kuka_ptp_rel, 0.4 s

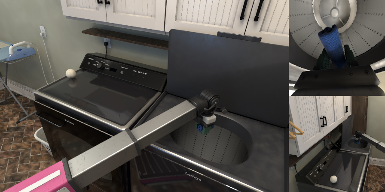R joints -14 102 233 270 0 -102 4, 931 242 960, 1 0 -100, 17 -99 0, 41. Camera 441 -395 1639, 23 81 -55, 96 -26 1

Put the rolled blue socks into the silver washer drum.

PTP_REL {A1 -0.18, A2 -4.40, A3 -8.8, A4 -9.6, A5 0.00, A6 4.40, A7 0.18}
GRIP(32.6)
